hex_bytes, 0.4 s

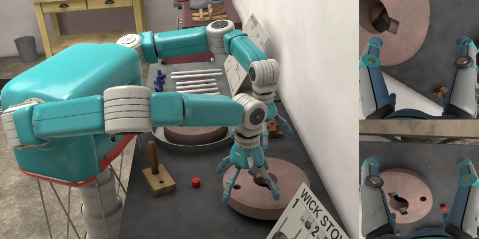R 119 653 842, -1 100 0, -72 -1 69, 126, tips 0 -87 114, 87 0 114, 0 87 114, -87 0 114. L 200 659 1081, -1 100 0, -100 -1 5, 126, tips 0 87 114, 86 0 114, 0 -86 114, -86 0 114. Base. Camera 785, -4 47 88, 100 8 0

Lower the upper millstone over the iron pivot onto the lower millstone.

72F77A96180B7E7539000800800800800800800800800800800800800A0069A8DF80C815AF7000800800800800800800800800800800800800800800800
